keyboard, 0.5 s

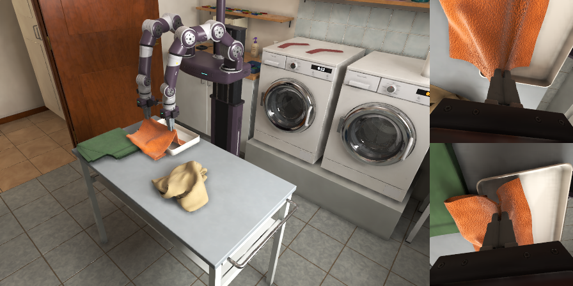R -382 792 1531, 0 100 0, 66 0 75, 4. L -228 791 1396, 1 100 0, 66 0 75, 4. Base. Camera 1727, 1 54 84, 100 -2 0

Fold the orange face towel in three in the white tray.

R> d3 r60 w3 x4 L> d3 r61 w4 x4
